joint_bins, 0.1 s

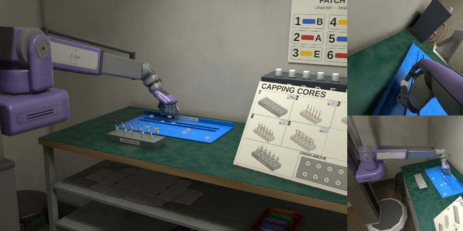R joints -10 76 289 -38 -81 102, 815 23 818, 1 -1 -100, 11 -99 1, 0, tips 18 33 104, 19 61 105, 7 31 72, -8 28 65, -17 31 57. Torso joints 703. Base. Camera -720 -1119 1341, 78 57 -26, 59 -81 0

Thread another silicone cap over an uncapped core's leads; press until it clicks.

128 128 113 127 123 138 0 128 128 128 128 128 128 128 128 128 128 129 128 128 128 128 128 128 128 128
